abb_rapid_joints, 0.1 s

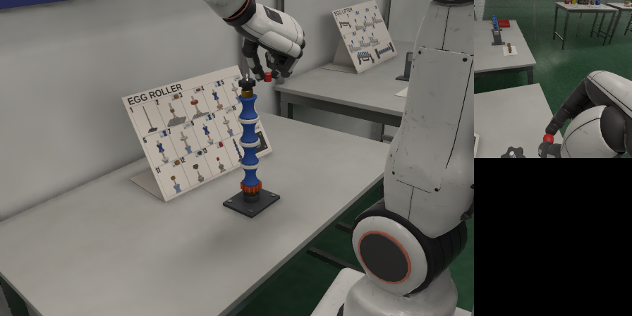R joints 14 -10 110 -77 97 109, 448 -288 360, 35 -34 -87, -69 -72 1, 3, tips 22 50 176, 22 83 178, 9 64 89, -14 61 79, -31 59 72. Torso joints 405. Base. Camera -34 513 617, 52 -73 -44, -82 -57 -5
MoveAbsJ [13.6,-9.9,110.1,-76.6,97.4,108.6], vmax, fine, tool0;
g_MoveTo 2.7;
Set_thumb [21.8,49.6,176.0];
Set_index [22.4,83.0,177.7];
Set_middle [9.4,64.3,89.0];
Set_ring [-14.1,61.0,79.1];
Set_little [-31.1,59.4,71.9];
Set_torso [405.0];
Set_base [0.0,0.0,0.0];

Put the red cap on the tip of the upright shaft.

MoveAbsJ [10.0,-9.1,106.6,-77.9,102.5,106.3], vmax, fine, tool0;
g_MoveTo 0.0;
Set_thumb [23.5,63.6,171.5];
Set_index [25.3,69.6,173.0];
Set_middle [9.3,64.4,89.0];
Set_ring [-14.2,61.4,78.6];
Set_little [-30.5,59.3,72.0];
Set_base [-0.1,0.1,0.0];
